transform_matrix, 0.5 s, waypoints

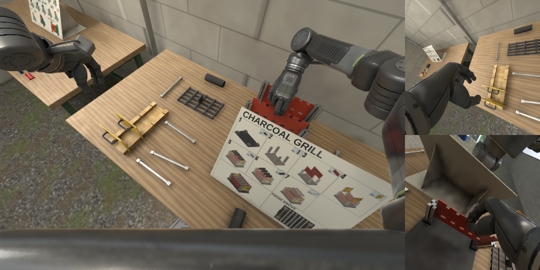R 475 -276 956, -11 0 -99, -84 54 9, 0, tips 15 40 124, 23 53 125, 7 53 125, -10 43 56, -22 42 51. L 440 301 1103, 0 0 -100, -100 -9 0, 40, tips 15 -19 124, 23 -74 125, 6 -74 125, -10 -40 66, -22 -39 59. Base. Head 0 58. Camera 62 1 1458, 53 0 -85, 0 -100 0
right matrix: -0.536 -0.837 -0.109 0.475 -0.842 0.539 0.000 -0.276 0.058 0.092 -0.994 0.956; gripper: 0.000; thumb: 0.015 0.040 0.124; index: 0.023 0.053 0.125; middle: 0.007 0.053 0.125; ring: -0.010 0.043 0.056; little: -0.022 0.042 0.051
left matrix: 0.089 -0.996 0.000 0.440 -0.996 -0.089 -0.002 0.301 0.002 0.001 -1.000 1.103; gripper: 0.040; thumb: 0.015 -0.019 0.124; index: 0.023 -0.074 0.125; middle: 0.006 -0.074 0.125; ring: -0.010 -0.040 0.066; little: -0.022 -0.039 0.059
base: 0.000 0.000 0.000
head: 0.001 1.013

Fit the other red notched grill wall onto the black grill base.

right matrix: -0.536 -0.838 -0.106 0.474 -0.843 0.539 0.000 -0.276 0.057 0.089 -0.994 0.921; thumb: 0.016 0.057 0.118; index: 0.022 0.045 0.122; middle: 0.006 0.045 0.121; little: -0.021 0.041 0.052
left matrix: 0.089 -0.996 0.000 0.440 -0.996 -0.089 -0.002 0.301 0.002 0.000 -1.000 1.103; thumb: 0.015 -0.020 0.124; little: -0.021 -0.039 0.058
